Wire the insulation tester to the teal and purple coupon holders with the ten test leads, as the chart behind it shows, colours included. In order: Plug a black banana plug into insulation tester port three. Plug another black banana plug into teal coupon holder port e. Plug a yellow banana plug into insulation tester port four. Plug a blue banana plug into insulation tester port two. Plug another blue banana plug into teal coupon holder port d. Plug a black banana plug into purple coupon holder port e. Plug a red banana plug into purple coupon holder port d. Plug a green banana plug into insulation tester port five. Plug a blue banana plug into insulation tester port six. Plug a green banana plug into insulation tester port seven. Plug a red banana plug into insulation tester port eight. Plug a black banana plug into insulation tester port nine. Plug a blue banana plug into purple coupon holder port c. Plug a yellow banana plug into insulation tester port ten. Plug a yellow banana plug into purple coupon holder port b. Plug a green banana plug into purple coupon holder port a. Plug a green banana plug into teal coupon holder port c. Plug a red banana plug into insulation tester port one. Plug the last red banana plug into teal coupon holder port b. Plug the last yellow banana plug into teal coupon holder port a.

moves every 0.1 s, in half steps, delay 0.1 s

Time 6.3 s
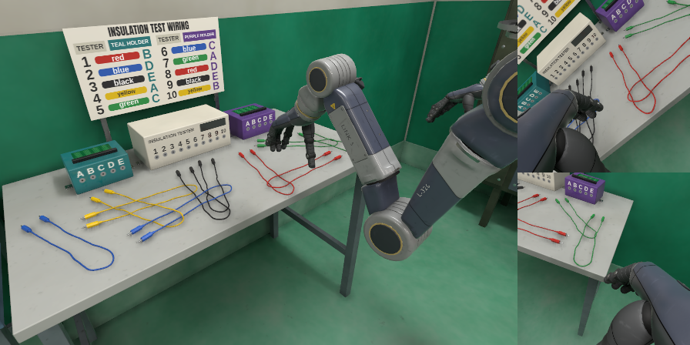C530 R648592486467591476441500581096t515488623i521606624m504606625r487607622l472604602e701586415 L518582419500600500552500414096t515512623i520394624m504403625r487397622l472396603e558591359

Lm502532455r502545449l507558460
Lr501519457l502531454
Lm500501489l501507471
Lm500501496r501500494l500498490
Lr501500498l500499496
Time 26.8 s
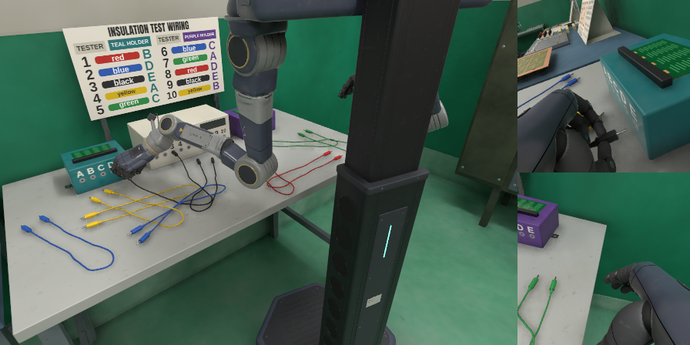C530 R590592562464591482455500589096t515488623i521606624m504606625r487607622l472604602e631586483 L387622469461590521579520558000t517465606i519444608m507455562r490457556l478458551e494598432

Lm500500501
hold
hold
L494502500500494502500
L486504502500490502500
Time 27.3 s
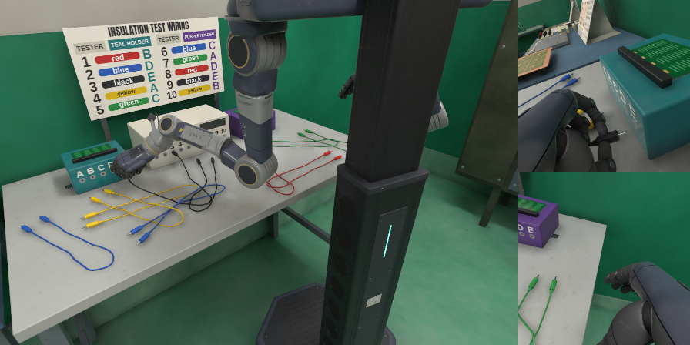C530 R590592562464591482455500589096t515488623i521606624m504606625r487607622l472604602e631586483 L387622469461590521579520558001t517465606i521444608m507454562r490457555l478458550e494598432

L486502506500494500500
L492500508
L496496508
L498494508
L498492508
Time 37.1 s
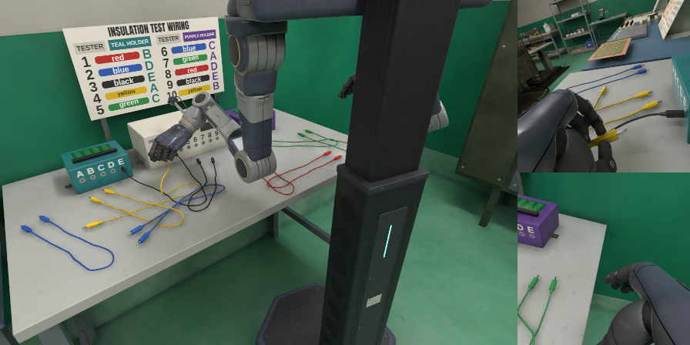C530 R590592562464591482455500589096t515488623i521606624m504606625r487607622l472604602e631586483 L417611473452587495544529585000t518465606i519444607m507455563r490458556l478458551e494597435

L569516589488556510500
L545526579492544506500t503481488i504518487
L509538562496524502500
L485540544500510502500t503479487i504519486
L478534530
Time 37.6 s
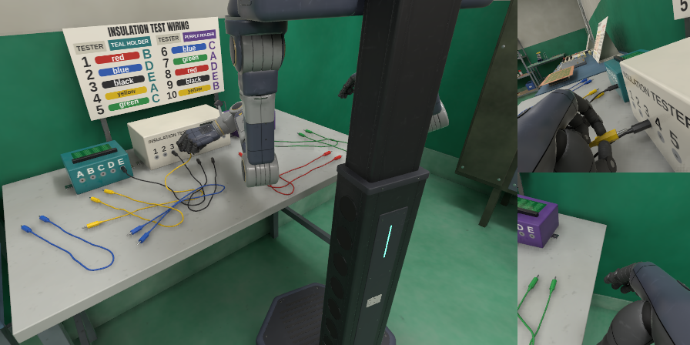C530 R591592562464591482455500589096t515488623i521606624m504606625r487607622l472604602e631586483 L432617496446584509572541556000t518465606i519444607m507455563r490457556l478458551e496598431

L484522518
Lt503481488i504518487
L498500498t503483490i503516489
Lt502487493i502513492m500499499r500499499l500499499
Lt502491495i502509495
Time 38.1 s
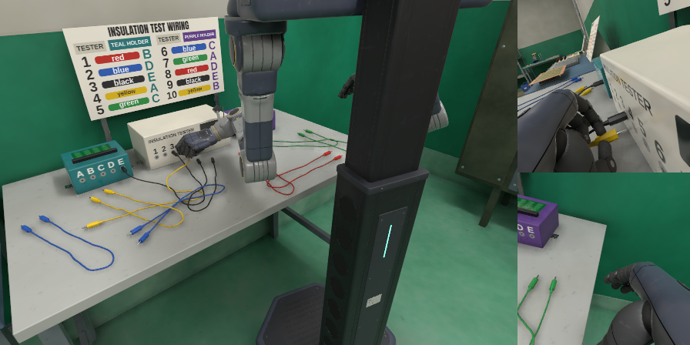C530 R590592562464591482455500589096t515488623i521606624m504606625r487607622l472604602e631586483 L428622501446583510573541555000t518465606i519444608m507455563r490457556l478458551e495597434

L498502500
L492506502l500500501
L490506504
L492502506
L494498506
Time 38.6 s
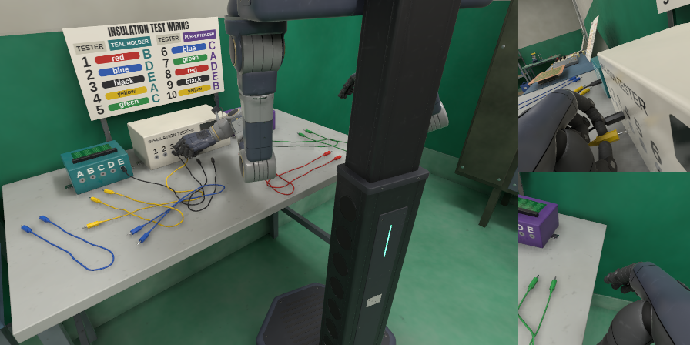C530 R590592562464591482455500589096t515488623i521606624m504606625r487607622l472604602e631586483 L427623502446583510573541555001t518465606i520444608m507454562r490457555l478458550e494597435

L496496506
L496496508t502489494i500510494m500501501r500500501
L494496512t503487493i501513492
L496496510t503485492i503514491
Lt503483490i503516489
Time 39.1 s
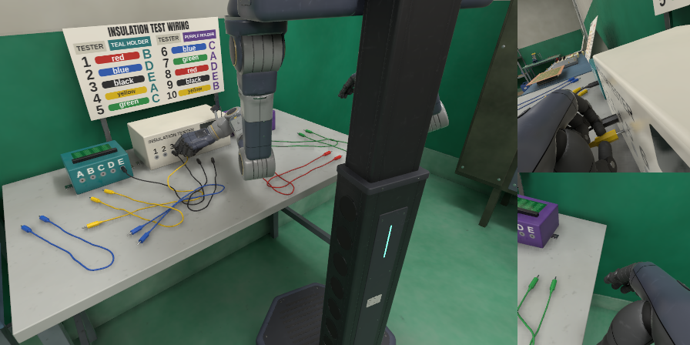C530 R590592562464591482455500589096t515488623i521606624m504606625r487607622l472604602e631586483 L426622504446583510573541555001t518465606i519444608m507455562r490457556l478458551e494597438

Lt503481489i504518488
Lt503479487i504519486
Li504520486
L498498504500498498500
L496496510500494498500
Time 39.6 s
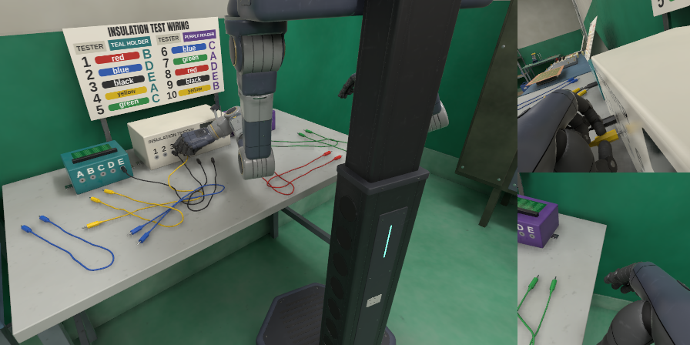C530 R590592562464591482455500589096t515488623i521606624m504606625r487607622l472604602e631586483 L426622505446583510573541555000t518465606i519444608m507455563r490457556l478458551e493597438

L492496514500492500500
L490496518500492502500
L490496518
L488498518502500500500
L490498516
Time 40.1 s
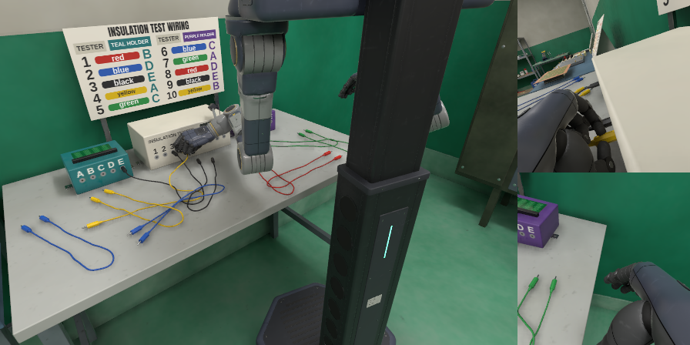C530 R591592562464591482455500589096t515488623i521606624m504606625r487607622l472604602e631586483 L425622506445583506569541559000t516464605i519444608m507455563r490457556l478458551e492596444

L490498516
L490498518
L490498516
L492498512
L496498504502506500500
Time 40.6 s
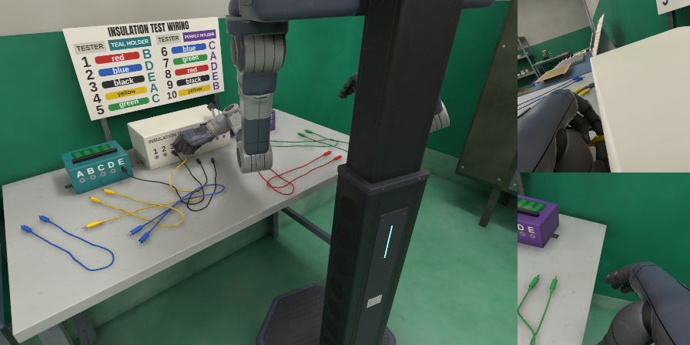C530 R591592561464591482455500589096t515488623i521606624m504606625r487607622l472604602e631586483 L425622507446584506569541560000t515464605i519443608m507455563r490457556l478458551e492595445

L500498498502508500500
L502498494500506500500
L502498494500504500500
hold
Lt503483490i504517489m500500499r500500499
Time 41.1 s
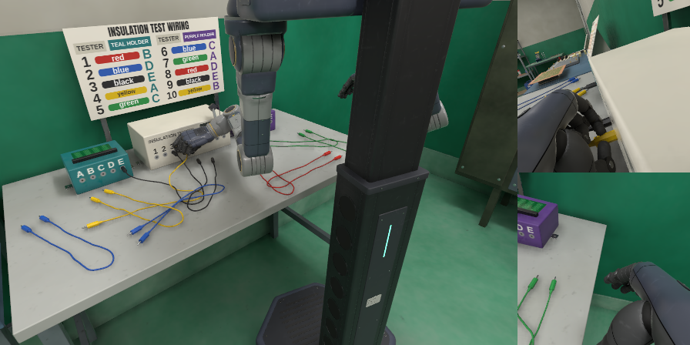C530 R590592562464591482455500589096t515488623i521606624m504606625r487607622l472604602e631586483 L425622506446584509572541557000t517464606i519444608m507455563r490457556l478458551e493596441

Lt502488493i503513492m500499498l500500499
Lt501491495i502510494m500499499
Lt501495498i501505498
Lt500499500i500501500m500501501r500500501l500500501
Lt500501500i500499500m500501501
Lt500502500i500498499
L500502496t500504499i500497499
Lt500507501i499492499m500501503r500501502l501501502
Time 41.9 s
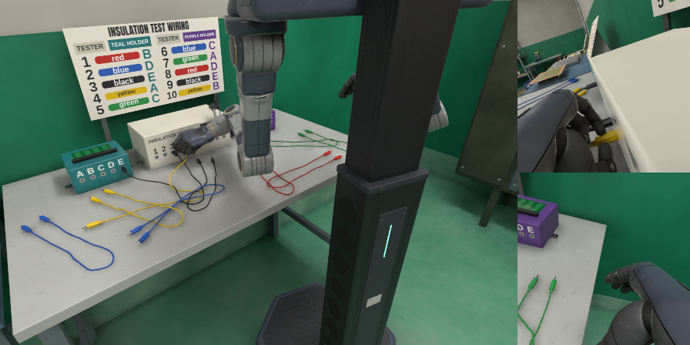C530 R591592562464591482455500589096t515488623i521606624m504606625r487607622l472604602e631586483 L425621506446584509572540557004t517467606i518441608m507455562r490457556l477458551e493596441

Lt500507501m500502507r500502503l501501503
Lt500502500m500501509r500503504l501502504
Li500499500r500501506l501502505
Lm499499505r500500504l501502504
L504490498r500500504
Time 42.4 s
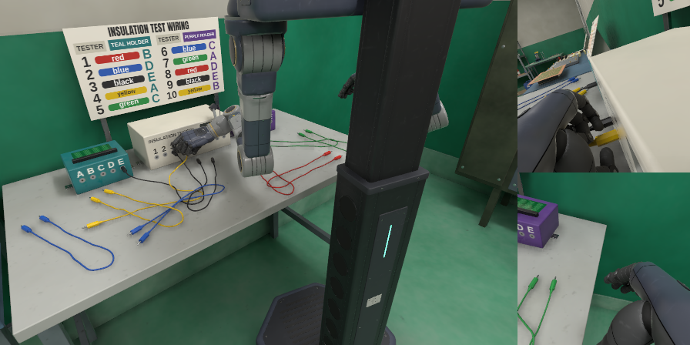C530 R590592562464591482455500589096t515488623i521606624m504606625r487607622l472604602e631586483 L425622506446584509572540557012t517472606i517434607m507457571r490459562l478460556e493596441

L512472498l500500502
L524456482506500492500m500500501r500500502l500500502
L535446453516496480500r500500502
L523452422520480478500
L494474396516458484500
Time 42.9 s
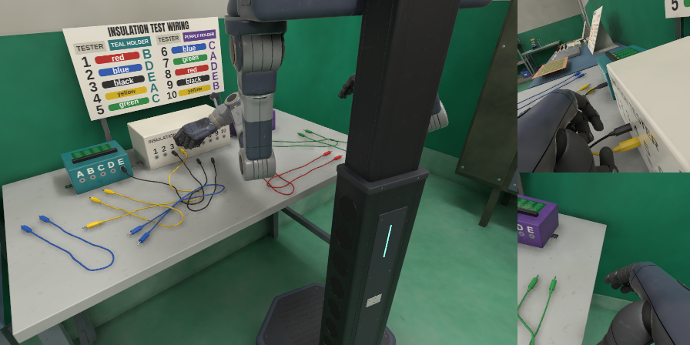C530 R590592562464591482455500589096t515488623i521606624m504606625r487607622l472604602e631586483 L431612500454587514573529561012t517472606i518434607m506456574r490459566l478461560e494597437

L470492384510442490500
L460500383508434494500
L458502381508432496500
L458502379508432496500
L458502379508432498500
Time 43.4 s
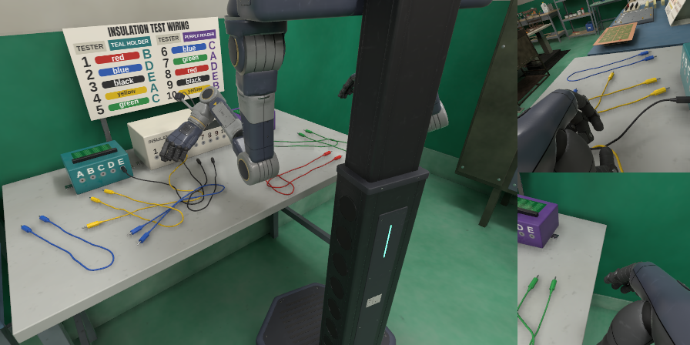C530 R590592562464591482455500589096t515488623i521606624m504606625r487607622l472604602e631586483 L423610468457590498530516594012t517472606i518434607m506456574r490460566l478461560e495597434

L458502381508434500500
L458502385508436500500e483494538
L460502389508438502500
L468502407506448502500
L477502432504462502500
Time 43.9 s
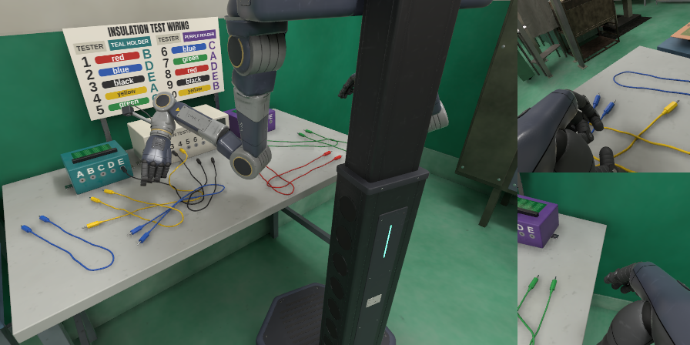C530 R590592562464591482455500589096t515488623i521606624m504606625r487607622l472604602e631586483 L412611436464591482471508595012t517472606i518434607m506456574r490460566l478461560e490596442

L485500460502478502500
hold
L500500496498498500500
hold
hold
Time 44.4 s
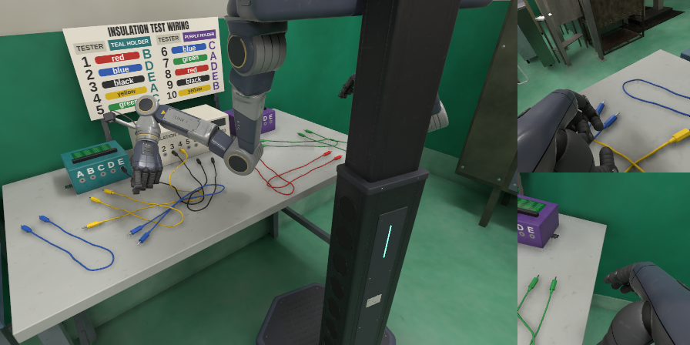C530 R590592562464591482455500589096t515488623i521606624m504606625r487607622l472604602e631586483 L410611428466591477457506590012t517472606i518434607m506456574r490460566l478461560e485595445

B498496500
B491486501
B482474502
B476464502
B473459502
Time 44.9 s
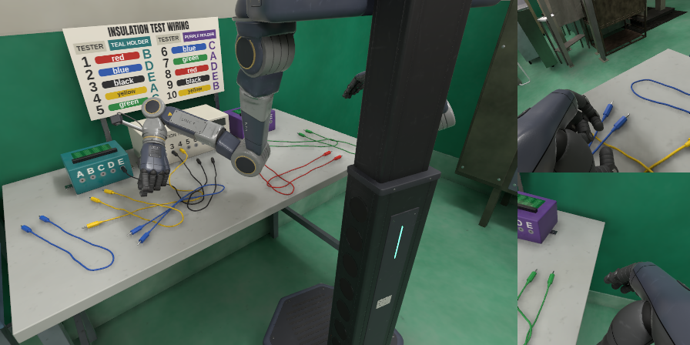C530 R598592560465592482455500589096t515488623i521606624m504606625r487607622l472604602e637586482 L418612426467591477457507590012t517472606i518434607m506456574r490460566l478461560e492595444

B474461502
B480470502
B489483501
hold
hold
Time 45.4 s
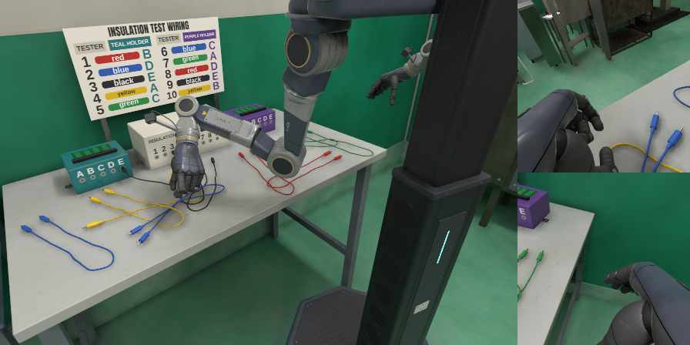C530 R618592556463591482455500589096t515488623i521606624m504606625r487607622l472604602e658586478 L439610421466591477457506590012t517472606i518434607m506456574r490460566l478461560e513595439

hold
hold
hold
hold
hold
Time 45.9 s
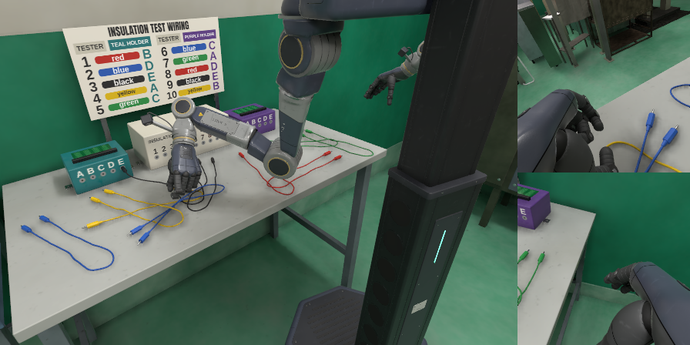C530 R617592556464591482454500589096t515488623i521606624m504606625r487607622l472604602e657586478 L437611421466591477457507590012t517472606i518434607m506456574r490460566l478461560e512595439

hold
hold
hold
L488504492502490500500
L470508484502480502500
